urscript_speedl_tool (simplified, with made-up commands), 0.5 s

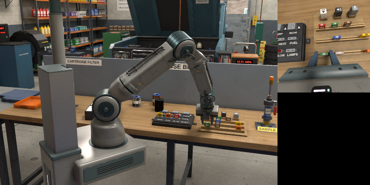R 365 571 1482, 17 82 55, 96 0 -29, 38. Base. Camera 615, 0 27 96, 100 0 0

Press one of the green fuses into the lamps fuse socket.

speedl(in_tool([-0.010, 0.000, 0.016, 0.00, 0.00, 0.00]), a=5)
rq_move(167)
set_base([0.000, 0.000, 0.000])
